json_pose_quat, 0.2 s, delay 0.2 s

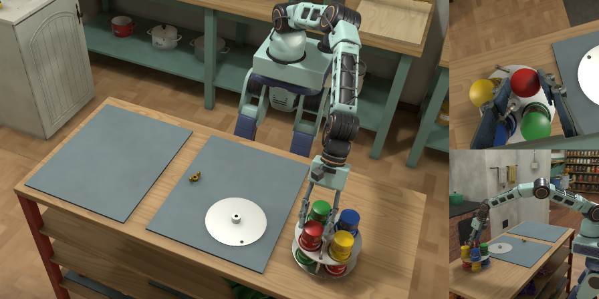R 716 320 960, 42 1 -91, 0 -100 -1, 53. Base. Camera 1588 405 1999, -68 -28 -68, -40 91 3
{"arm": {"position": [0.716, 0.320, 0.960], "rotation": [0.004, -0.976, -0.002, -0.217], "gripper": 0.053}, "base": [0.000, 0.000, 0.000]}

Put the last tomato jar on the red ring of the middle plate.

{"arm": {"rotation": [0.002, -0.976, -0.002, -0.216], "gripper": 0.040}}
